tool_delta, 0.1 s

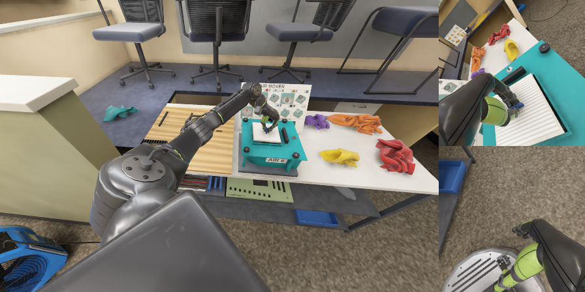R 259 924 -204, -32 69 64, 83 53 -15, 96, tips 15 -12 123, 21 106 124, 4 106 125, -13 107 122, -28 104 102. L 238 484 570, 1 100 2, -100 1 4, 1, tips 14 -38 124, 22 -53 126, 6 -54 125, -10 -43 56, -22 -42 51. Base. Head 50 47. Camera 1425, 0 73 69, 100 0 0

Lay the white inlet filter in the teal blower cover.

R500500500500500500500t500500500i500500500m500500500r500500500l500500500 L502501500501503500499t504481493i498511495m499507497r500500500l501500500
